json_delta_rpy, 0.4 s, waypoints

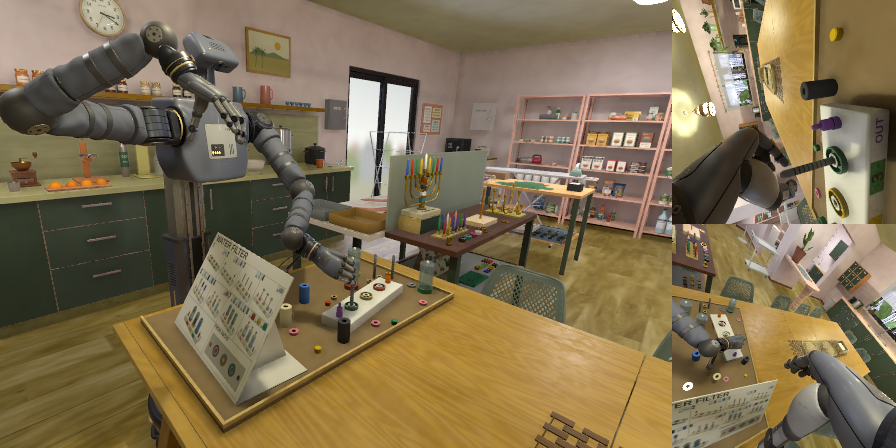R 446 -297 1324, 0 0 -100, 87 50 0, 96, tips 15 -12 123, 21 106 124, 4 106 125, -13 107 122, -28 104 102. L 636 30 900, 42 70 -58, -86 50 -3, 10, tips 15 -29 124, 15 -65 125, 7 -44 73, -10 -41 65, -22 -39 59. Base. Camera 1123 -863 1361, -50 82 -27, 85 53 3

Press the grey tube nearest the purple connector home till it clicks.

{"right": {"position": {"x": 0.0, "y": 0.1, "z": 0.0}}, "left": {"position": {"x": 1.1, "y": 1.2, "z": 20.7}, "rotation": {"roll": -13.6, "pitch": 8.6, "yaw": -1.1}, "grip": 0.10, "thumb": {"thumb_x": -0.1, "thumb_y": -0.1, "thumb_z": 0.0}, "index": {"index_x": -0.2, "index_y": 0.3, "index_z": -0.1}, "middle": {"middle_x": -0.1, "middle_y": -0.1, "middle_z": 0.5}, "ring": {"ring_x": 0.0, "ring_y": 1.0, "ring_z": 1.0}, "little": {"little_x": 0.2, "little_y": -0.1, "little_z": 0.5}}}
